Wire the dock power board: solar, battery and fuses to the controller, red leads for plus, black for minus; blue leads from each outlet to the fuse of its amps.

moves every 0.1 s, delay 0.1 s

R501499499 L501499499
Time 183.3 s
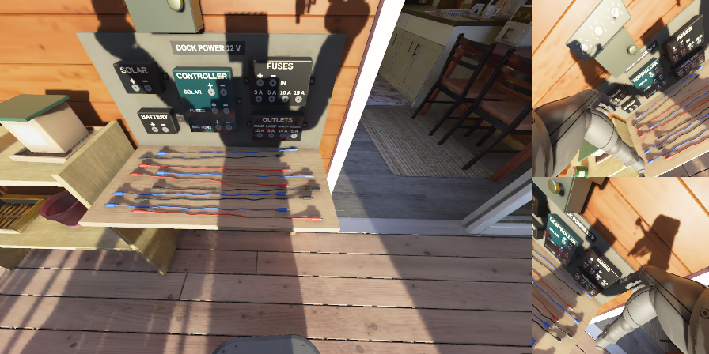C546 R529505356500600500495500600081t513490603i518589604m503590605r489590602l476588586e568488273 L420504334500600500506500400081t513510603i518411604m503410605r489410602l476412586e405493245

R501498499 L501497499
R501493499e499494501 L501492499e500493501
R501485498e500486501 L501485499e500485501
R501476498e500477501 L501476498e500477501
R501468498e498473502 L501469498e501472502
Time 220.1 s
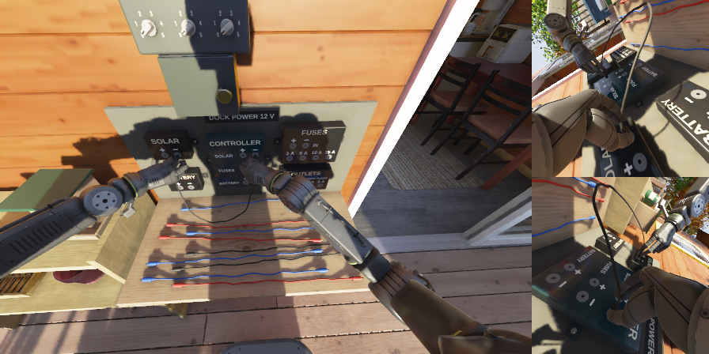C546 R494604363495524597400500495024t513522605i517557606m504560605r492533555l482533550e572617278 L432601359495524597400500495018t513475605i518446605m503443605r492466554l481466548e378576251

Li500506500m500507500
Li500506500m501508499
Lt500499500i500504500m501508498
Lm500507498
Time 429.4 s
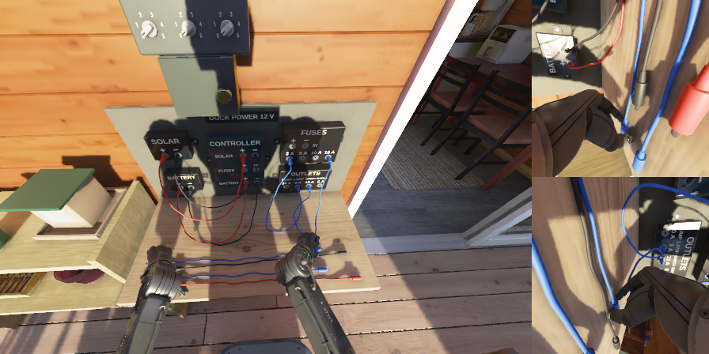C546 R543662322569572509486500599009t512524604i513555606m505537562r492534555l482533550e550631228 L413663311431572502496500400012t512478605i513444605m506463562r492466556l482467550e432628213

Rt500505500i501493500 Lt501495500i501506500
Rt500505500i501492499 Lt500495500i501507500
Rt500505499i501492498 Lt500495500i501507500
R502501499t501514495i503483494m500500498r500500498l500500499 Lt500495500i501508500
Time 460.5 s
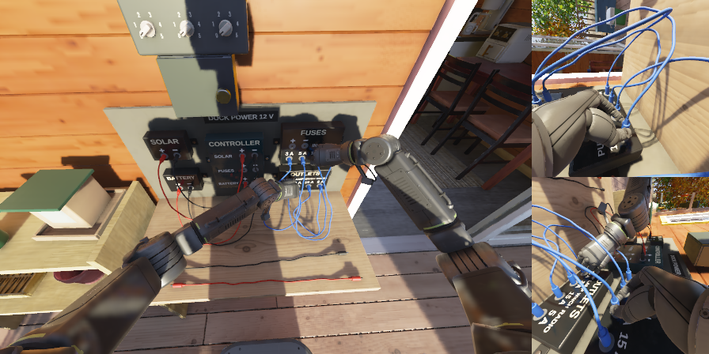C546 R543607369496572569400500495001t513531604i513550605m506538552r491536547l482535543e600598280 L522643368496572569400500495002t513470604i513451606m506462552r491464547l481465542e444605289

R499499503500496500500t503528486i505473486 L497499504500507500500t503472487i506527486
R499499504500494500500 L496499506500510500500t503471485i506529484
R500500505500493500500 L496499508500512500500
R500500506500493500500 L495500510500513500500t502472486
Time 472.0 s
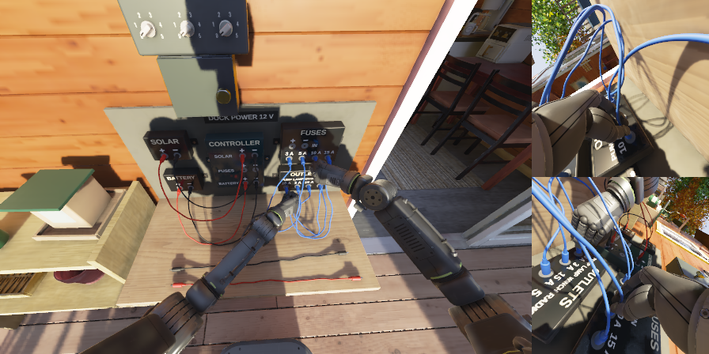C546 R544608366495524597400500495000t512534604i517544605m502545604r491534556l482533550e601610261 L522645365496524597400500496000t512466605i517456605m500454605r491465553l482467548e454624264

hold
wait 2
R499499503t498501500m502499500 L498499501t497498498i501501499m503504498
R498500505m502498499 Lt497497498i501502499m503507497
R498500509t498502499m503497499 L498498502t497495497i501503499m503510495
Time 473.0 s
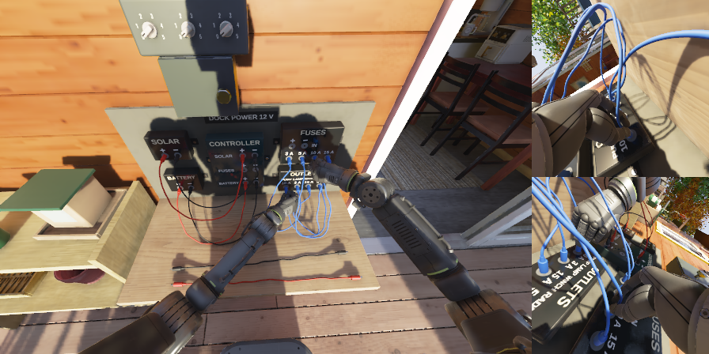C545 R543608369494523597400500494000t514531605i517544605m504544603r491534556l482533550e601610264 L521644366496523597400500496000t513469604i519459603m503454605r491465553l482467548e454624266

Rt496504499m499500502 L499502505t497494499i498497501m499504498
R501502513t496507498m498500503 L499502506t497491498i498497501m499506496
R501502510t495511498m498497502 L499502507t498487498i498497501m499509495
R502502506t496515496m499495501 L499501508t500484496i500499500m501511494
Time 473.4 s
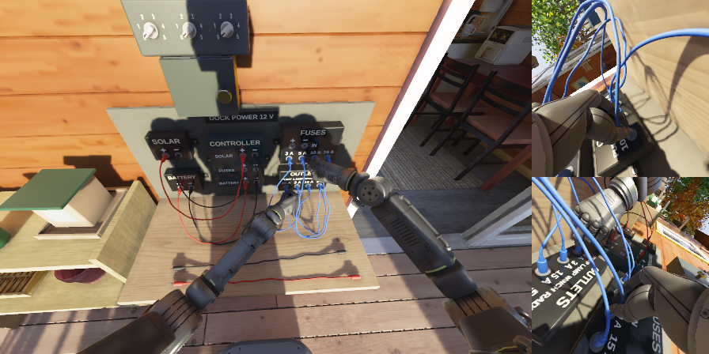C545 R543608370494524597400500494001t514531605i517544605m503543601r491534556l482533550e600610266 L521644367496523597400500496002t512468605i516455605m502453605r491465553l482467548e454624267

R501501502t496518494m500494500 Lt500483495i501501500m502514493
R501501502t497519492m501493500 Lt500483493i502504499
R500501503t497520490m502492500 L498502507t496499498i501504499m501505498
Lt492498496i500508497
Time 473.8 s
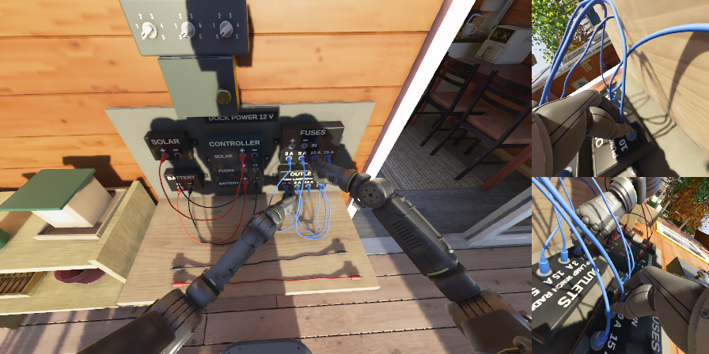C545 R543608368494523597400500494000t513534605i517544605m502544603r491534556l482533550e601610264 L521644367496524597400500496002t516467606i518453606m507452606r491465553l482467548e453623267

Rt495502498m502500500 Lt491498494i499510495
Ri500499499 Lt493493493i499511495
Rt494504497i500498498 Lt495489494i499509496
Rt496507497i500497498m500499501 Lt498487495i499505498
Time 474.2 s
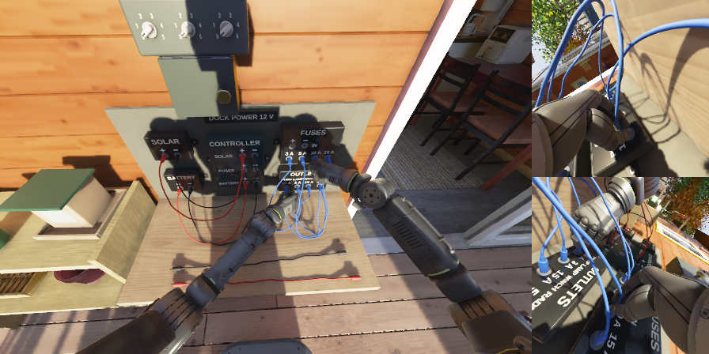C545 R543608368495523597400500494000t509532604i518544604m504544603r491534556l482533550e601609263 L521644367496524597400500495000t510470602i517462602m504452605r491465553l482467548e454623267

Rt499510497 Lt499488496i499498501
Rt503512497
Rt505514496i499497500m500500501
Li501491504
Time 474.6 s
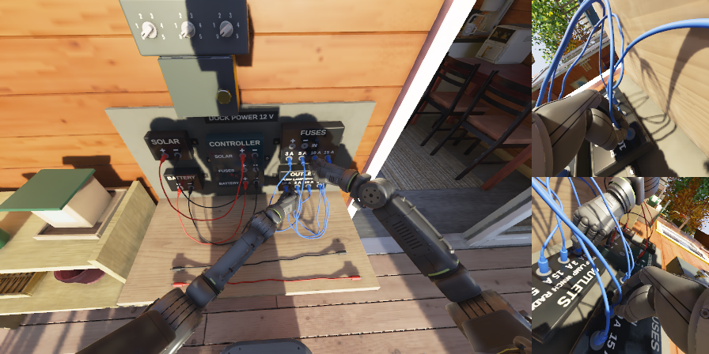C545 R543608368495523597400500495000t507534604i518544604m503545603r491534556l482533550e601609263 L521644367496524597400500495000t508467601i517462602m503449606r491465553l482467548e453623267

Rt503501500i500499500 Li503486505
Rt505502499 Li505484505m501507498
Rt506504499i500498499 Lt500493497i505484505
Rt508507498i500497498 Lt499495497i504484504
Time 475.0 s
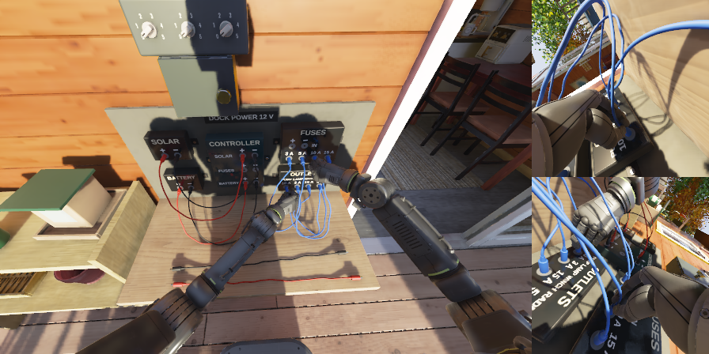C545 R543608368495523597400500495000t508532604i518544605m503544603r491534556l482533550e601609263 L521644367496524597400500496002t509464600i520452606m504447607r491465553l482467548e454623267

Rt509509497 Lt498495497i498500500
Rt510512496i499497498
Rt509514495
hold
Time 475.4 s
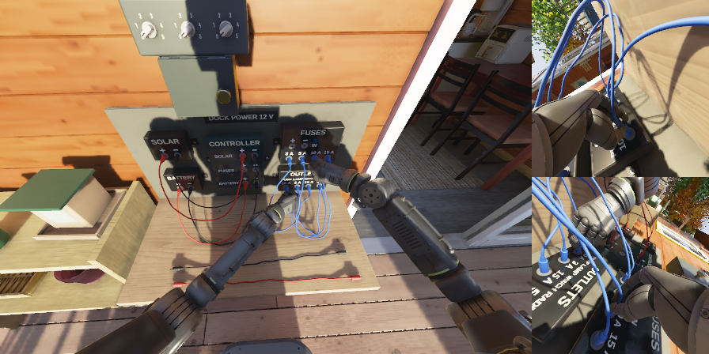C545 R543608368495523597400500494000t519536603i517544604m503544603r491534556l482533550e601609263 L521644367496524597400500496004t509464599i519448607m504447607r491465553l482467548e453623267

Rt497498501i500500501 Lt497506500i499493500m500491500
Ri500498501 Lt496510500
Ri500498500 Lt496513500i499495499m501491499
Rt496497501 Lt498508502i499500499m500496499
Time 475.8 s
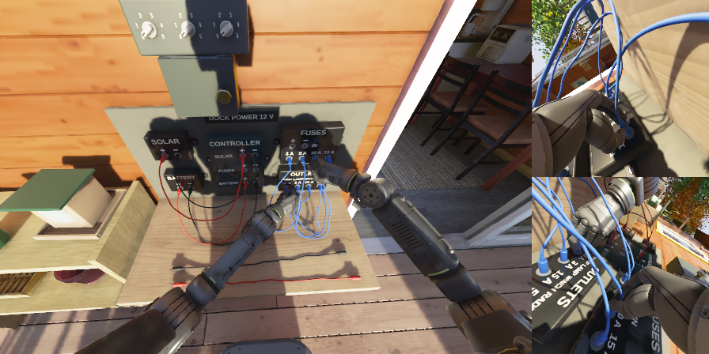C545 R543608368495523597400500494000t519535604i517544605m503543602r491534556l482533550e601609263 L521644368495524597400500495016t506470599i518442607m504440607r491465553l482467548e454623267

Rt495497501i501498499 Lt500503503i500502499m499500499
Rt493497500i501499498 Lt500500503m499502500
Rt491498500 Lt500500502m499502500
Rt492502499
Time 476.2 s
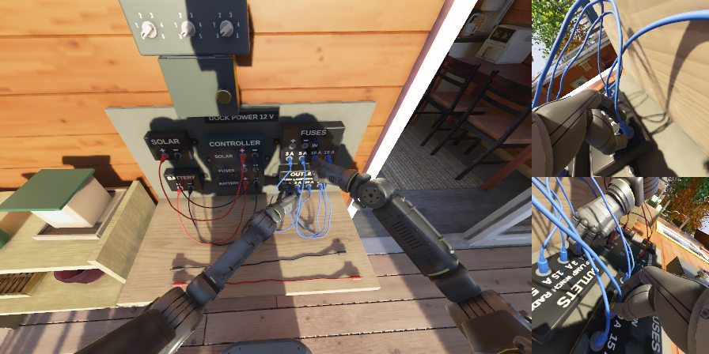C545 R543608368495523597400500494000t514530605i518543603m503543602r491534556l482533550e601610263 L521644368495524597400500495021t504476602i518444606m503440606r491465553l482467548e454623267

Rt494506497i499500500 Lm500500499
Lt501501501
hold
hold
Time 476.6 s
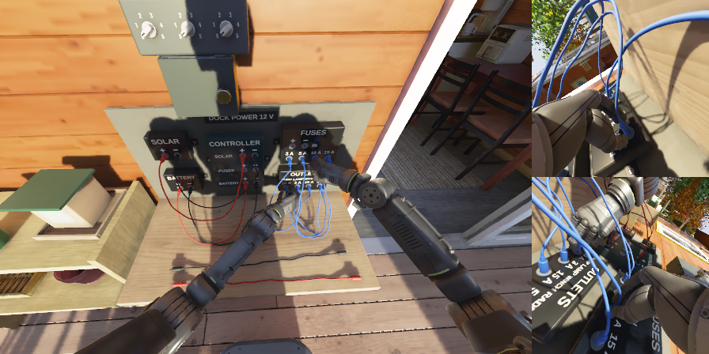C545 R543608368495523597400500494000t508531603i517544604m503544602r491534556l482533550e601610263 L521644368495524597400500495023t505477604i518444606m503440605r491465553l482467548e454623267

hold
hold
hold
L500500501
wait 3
Rt506494501i498505502m501491487 L500501498
R500501502t507489501i495515502m502493460 L501501496e499502498
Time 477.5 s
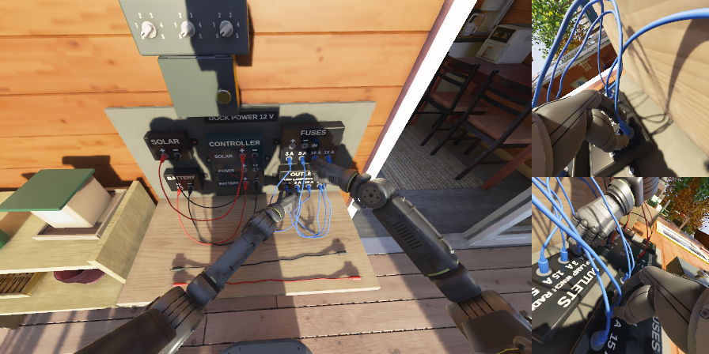C545 R543608368495523597400500495000t508531603i517544604m503544602r491534556l482533550e601609263 L521644368495524597400500495023t505477604i518444606m503440605r491465553l482467548e454623267

R500501500t507488501i494517501m501499457 L501501494e498502497
R499499496t503493500i496510500m501503476 L501500491500499500500e498503496
R499498494t499499500i499501500m500501497 L501500490
Ri500497500m500499500 L502500491
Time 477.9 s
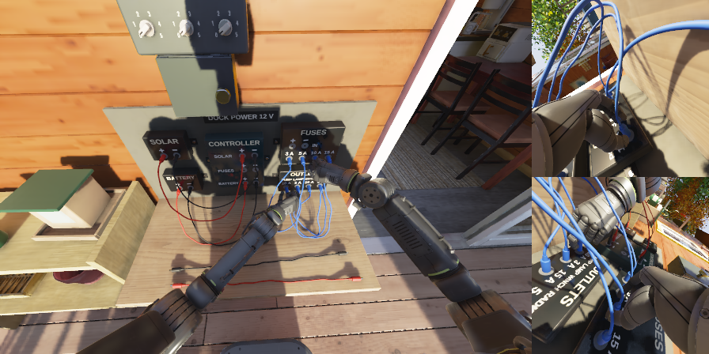C546 R544608368495524597400500495017t515520604i512560605m505538560r491534556l482533550e601609262 L521645365495524597400500495023t505477604i518444606m503440605r491465553l482467548e453623265

R499499497t498502500m500499501
hold
Ri500499500
hold
hold
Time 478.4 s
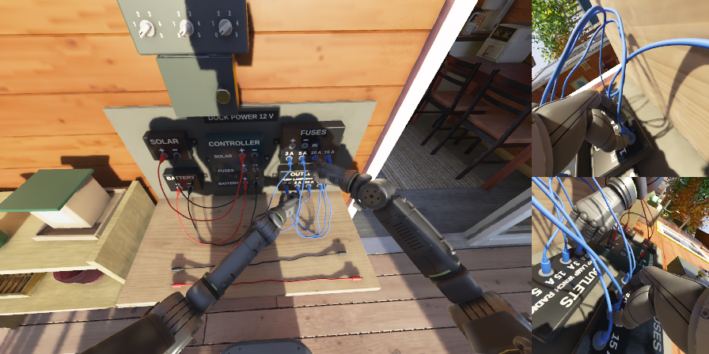C546 R544608367495524597400500495012t513522604i512557605m505537562r491534556l482533550e601609261 L522645364495524597400500494023t505477604i518444606m503440605r491465553l482467548e454624264

hold
L499499499
L499498498
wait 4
Lt501487499i500507500m500507501
hold
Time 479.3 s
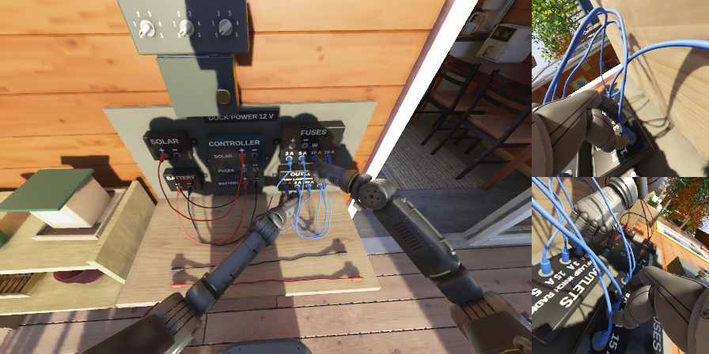C546 R544608367495524597400500495012t513522604i512557605m505537562r491534556l482533550e601609261 L522644364495524597400500495023t505477604i518444606m503440605r491465553l482467548e453624264

Lt501490499i500508499m500508500
Lt501496500i500508499m500510498
Lm500510498
Lt502498500
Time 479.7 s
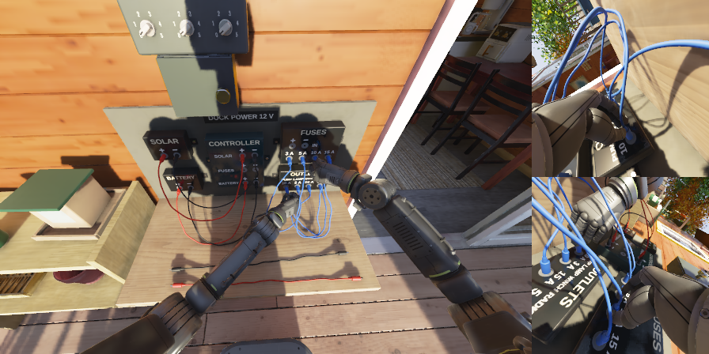C546 R544608367495524597400500495012t513522604i512557605m505537562r491534556l482533550e601609261 L522644364495524597400500494002t506465603i518453605m503449605r491465553l482467548e453624264

Lt503497500i499505498
Lt504496499
Lt505495499i498504498
Lt507494498i499504498
Lt508494497i499505497
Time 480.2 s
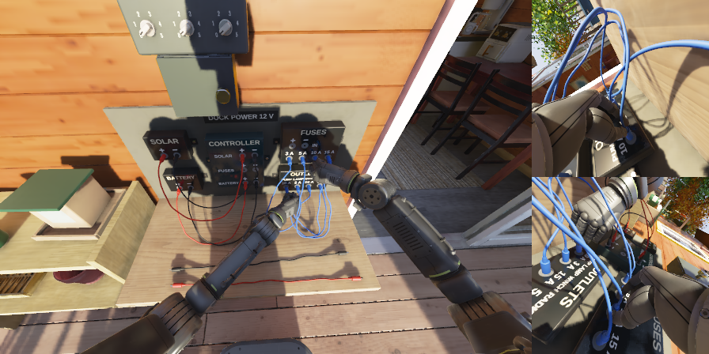C546 R544608367495524597400500495012t513522604i512557605m505537562r491534556l482533550e601609261 L522644364495524597400500494000t507465604i517455605m503455604r491465553l482467548e453624264

Lt509493497i500506497
hold
hold
L499498500
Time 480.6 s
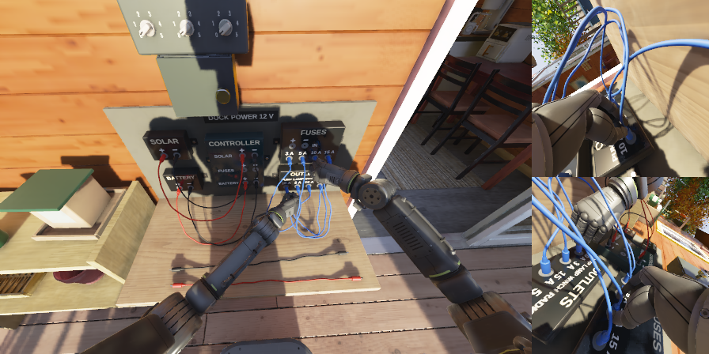C546 R544608367495524597400500495012t513522604i512557605m505537562r491534556l482533550e601609261 L522644364495524597400500494000t509466603i517455604m503455604r491465553l482467548e453624264

L498497502
L498496505
L497496507
L497497509
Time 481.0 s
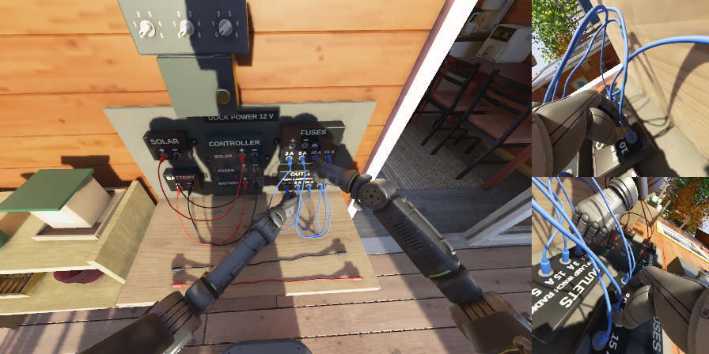C546 R544608367495524597400500495012t513522604i512557605m505537562r491534556l482533550e601609262 L522644365495524597400500495000t510465603i517454605m503456604r491465553l482467548e453624265

L497498511t506500502i500504500
L497499513t507500502i500507499
L497499514t507499502
L497499511t504495500i499512496m500498501
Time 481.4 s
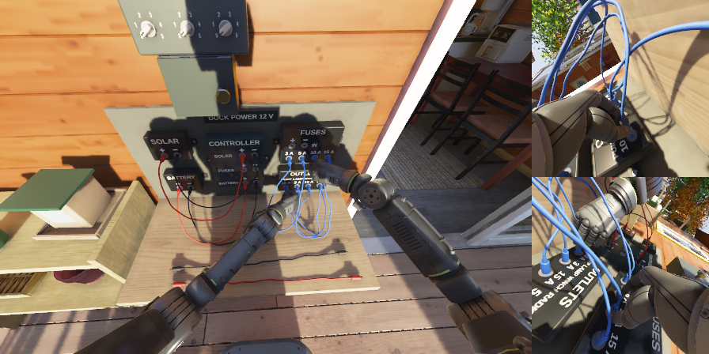C545 R544608368495524597400500495012t513522604i512557605m505537562r491534556l482533550e601610262 L522644366495524597400500495001t515468605i518453606m504457603r491465553l482467548e453623267

Lt502492498i499512495
L498500509t500490496i498510496
L498500506
L498500502
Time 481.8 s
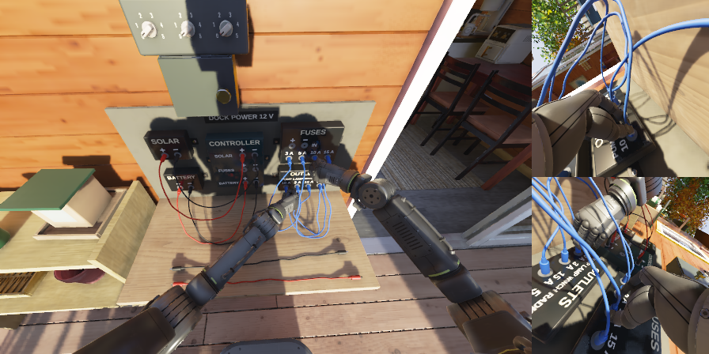C545 R544608368495524597400500495012t513522604i512557605m505537562r491534556l482533550e601610263 L522643367495525597400500494001t517468605i518454606m504456604r491465553l482467548e453623268

L498500498
L498499498
Lt499496499i501502499
L498499499t499494498i502501499
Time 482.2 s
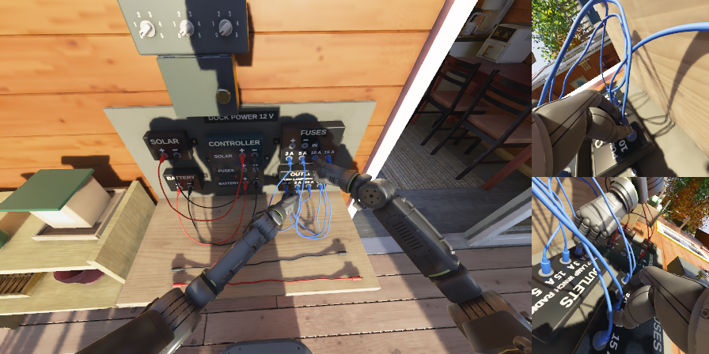C546 R544609367495524597400500495012t513522604i512557605m505537562r491534556l482533550e601609262 L522643365495524597400500495001t515468605i517453606m504456604r491465553l482467548e453623266

Lt498492497
Lt498490495i501504498
Lt498490495i500506498
Lt498490495m500501500
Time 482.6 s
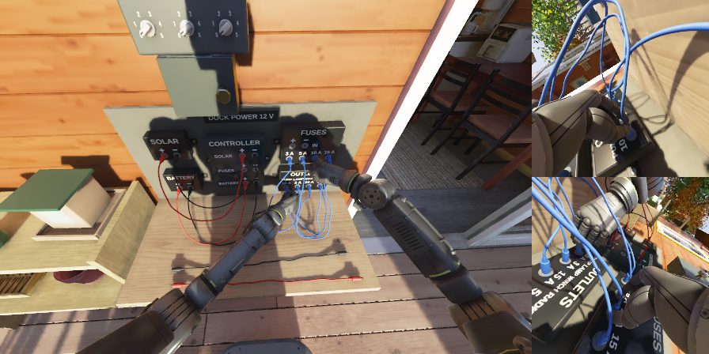C546 R544608367495524597400500495012t513522604i512557605m505537562r491534556l482533550e601609261 L521643365495524597400500494000t514465603i520451606m504455604r491465553l482467548e453623266

hold
Lt498502502
Lt499504503m500501499
Lt498511502i501494500m500491501
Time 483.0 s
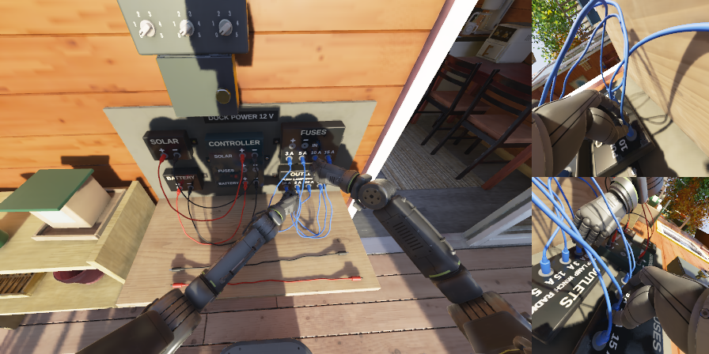C546 R544608367495524597400500495012t513522604i512557605m505537562r491534556l482533550e601609261 L522643365495524597400500495000t512465603i520452606m504456604r491465553l482467548e453623266

Lt498513499m500492500
Lt500506496i501492500m500492500
Lt499511498i499495500m500490501
Lt499505500i498498500
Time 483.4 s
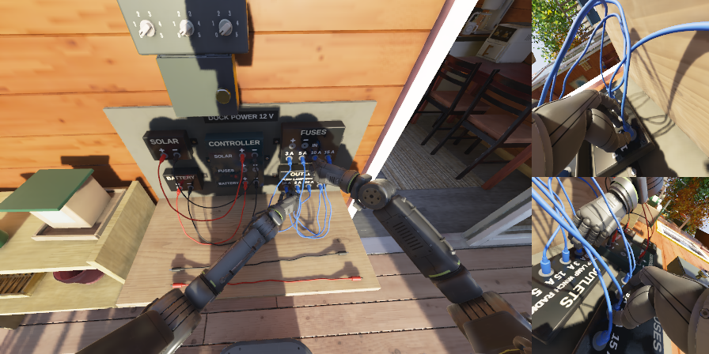C546 R544608367495524597400500495012t513522604i512557605m505537562r491534556l482533550e601609261 L521643365495524597400500494016t510475602i521445606m503448604r491465553l482467548e453623266

Lt499502502i497499500
hold
hold
hold
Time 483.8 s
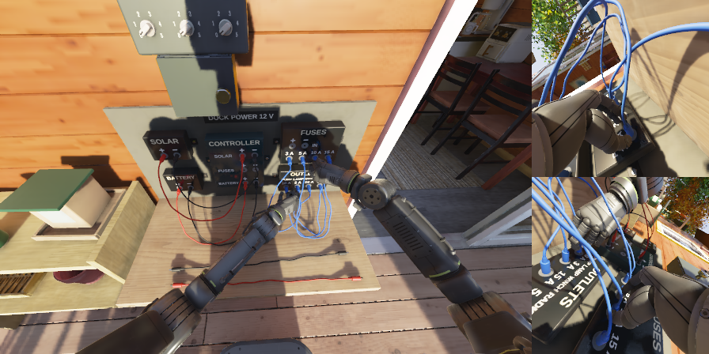C546 R544608367495524597400500495012t513522604i512557605m505537562r491534556l482533550e601609261 L521643365495524597400500494024t509479604i518443606m503440605r491465553l482467548e453623266

hold
L499500498
L500501498
L500502497
L500503496
L499503496
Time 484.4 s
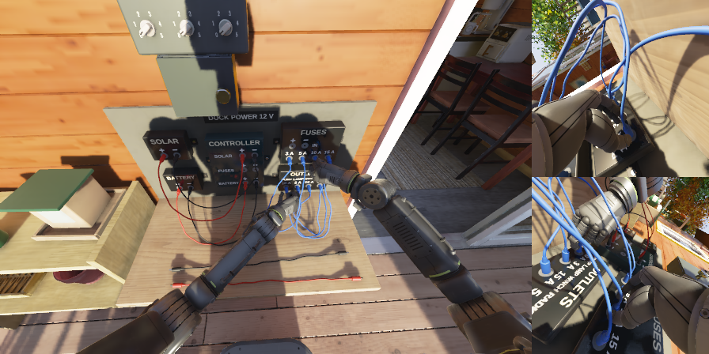C546 R544608367495524597400500495012t513522604i512557605m505537562r491534556l482533550e601609261 L522644365495524597400500494024t509478604i518443606m503440605r491465553l482467548e453624265

L499502496
L499501497500501499500
hold
Lt501499500
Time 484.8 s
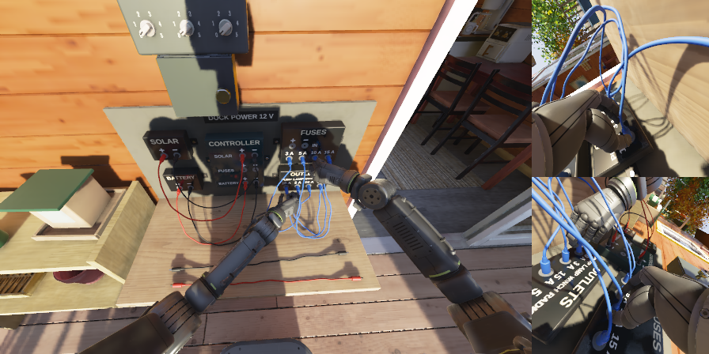C546 R544608367495524597400500495012t513522604i512557605m505537562r491534556l482533550e601609261 L522645364495524597400500495024t509478604i518443606m503440605r491465553l482467548e453624264

L499500499500500500500
Lt500499500
hold
Lt501495500i500505499m500506500
Lt501488500i500507500m500508500
Li500507500m500509500
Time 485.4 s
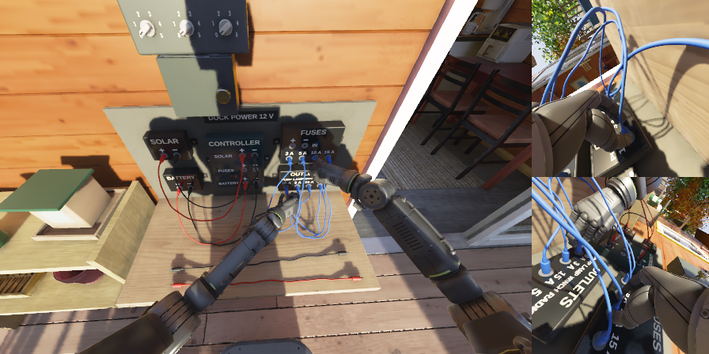C546 R544608367495524597400500495012t513522604i512557605m505537562r491534556l482533550e601609261 L522645364495524597400500495021t510476604i518444605m503441606r491465553l482467548e453624265

Li500507499m500509499
Li499507499m500509498
Lt501497499
Lt501495498m500509497
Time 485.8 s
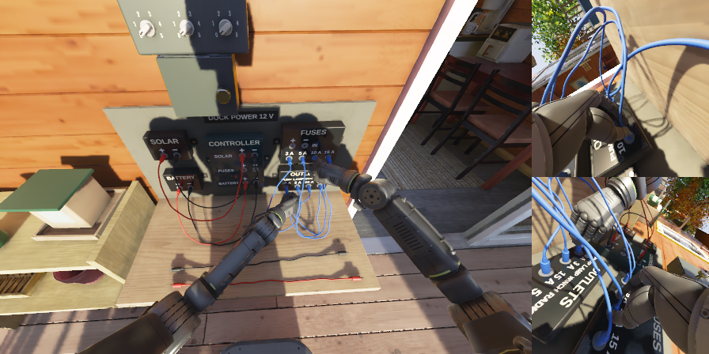C546 R544608367495524597400500495012t513522604i512557605m505537562r491534556l482533550e601609261 L522645364495524597400500495002t511467604i518454605m503452605r491465553l482467548e453624265

Lt501493497i500503498m501510496
Lt502491497i501504498m501511495
Lt503488496i501505498m501511494
Lt502485495m500511493
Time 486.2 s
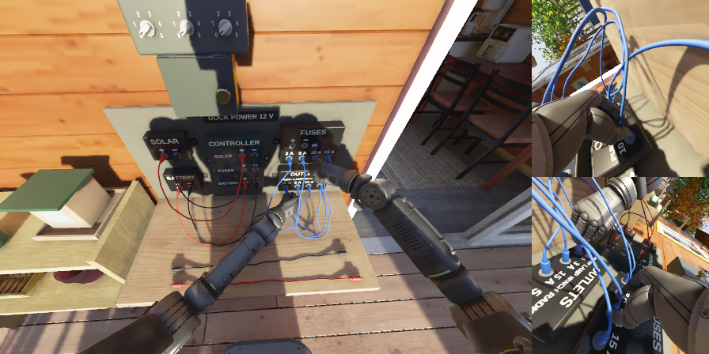C546 R544608367495524597400500495012t513522604i512557605m505537562r491534556l482533550e601609262 L522645364495524597400500495000t511468604i518456604m504455605r491465553l482467548e452624265

Lt503482494
hold
Lt500495498i498498500m498502498
Lt500493498m497504497
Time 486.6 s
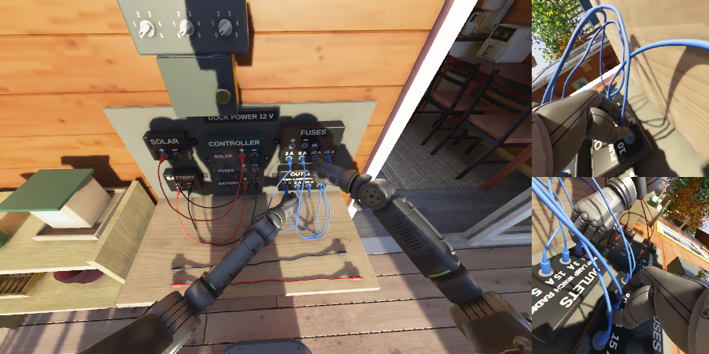C546 R544608367495524597400500495012t513522604i512557605m505537562r491534556l482533550e601609262 L522645364495524597400500495000t513468605i519457604m508455605r491465553l482467548e452624265

Lt500491496i498499500m497506496
L500498500t502489496i498500500m498509496
L500496501t503487495i499502500m499511495
L499494503t503486495i500504500m499512495
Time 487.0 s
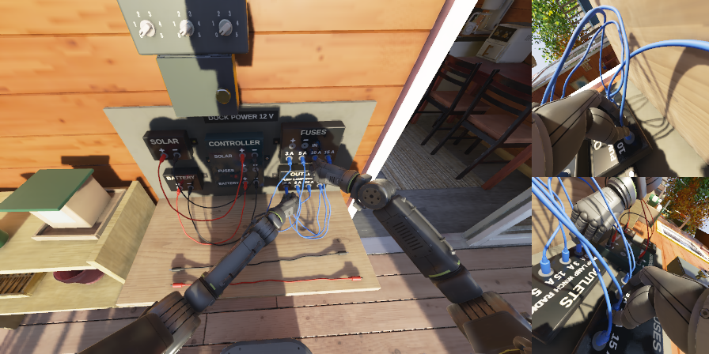C546 R544608367495524597400500495012t513522604i512557605m505537562r491534556l482533550e601609262 L522645364495524597400500495000t511467604i517455604m505454604r491465553l482467548e452624265

L498494505t503484494i501506499m499512495
L498494507t504483494i502507498m500513494
L498496509t503484494i501509496
L499497510
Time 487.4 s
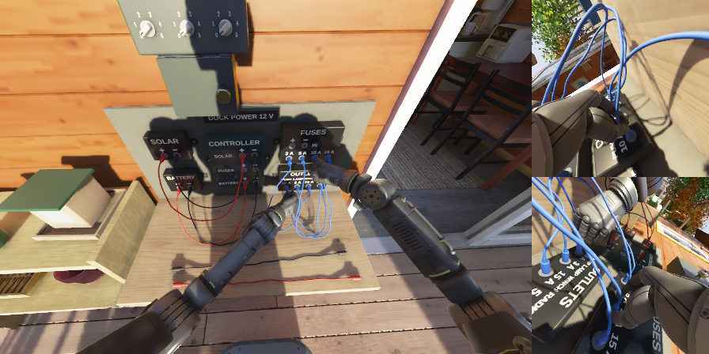C546 R544608367495524597400500495012t513522604i512557605m505537562r491534556l482533550e601609262 L521644365495524597400500495000t514460602i518455605m503463601r491465553l482467548e452623266

L500498510t497510503i499500499m500487505
L500498512t495519504m500487506
Lt495521504m501487506
Lt498506502i497505499m503484507
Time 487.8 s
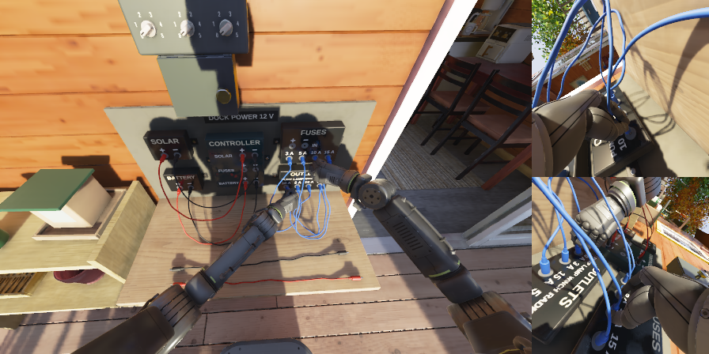C546 R544608367495524597400500495012t513522604i512557605m505537562r491534556l482533550e601610262 L522643368495524597400500495000t513468604i519454605m504462600r491465553l482467548e453622269

L498500504t500495499i497507498m503483507
Lt502491498i498508497m502485506
Li500501499m498492504
Li501498500m496499502
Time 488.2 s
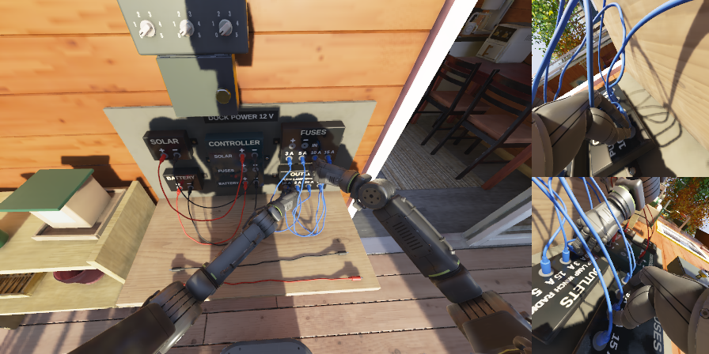C546 R544609367495524597400500495012t513522604i512557605m505537562r491534556l482533550e601609262 L521643369495524597400500495002t511469605i516460603m506449606r491465553l482467548e453622269

Li501497501m496503500
L499499499m498501500
hold
Lt500498500
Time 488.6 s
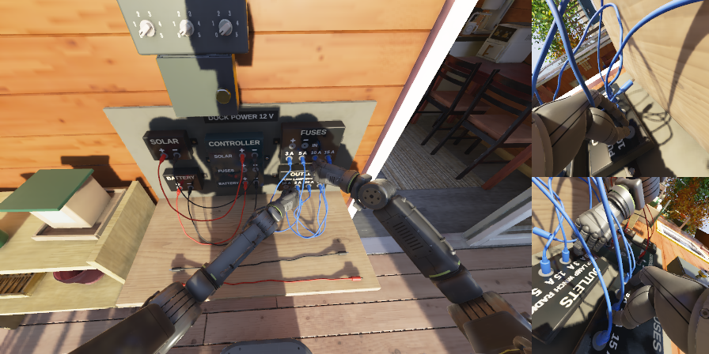C546 R544608367495524597400500495012t513522604i512557605m505537562r491534556l482533550e601609261 L521643368495524597400500495003t512467604i517457604m502446609r491465553l482467548e453622269

hold
hold
hold
hold
